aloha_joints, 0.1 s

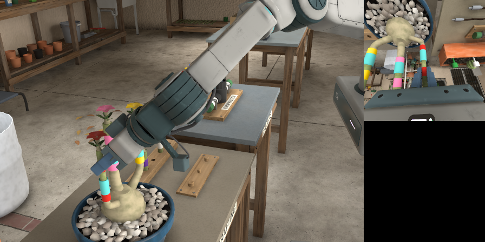R joints -37 69 25 48 102 -57 -89, 705 480 248, 73 -11 -68, 14 99 -1, 12. Torso joints 606. Base. Camera 435 1054 620, 17 -89 -42, -98 -17 -4
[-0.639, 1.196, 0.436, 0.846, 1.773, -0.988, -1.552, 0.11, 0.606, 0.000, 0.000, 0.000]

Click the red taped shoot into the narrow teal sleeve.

[-0.643, 1.224, 0.430, 0.835, 1.761, -0.976, -1.538, 0.00, 0.606, 0.000, 0.000, 0.000]
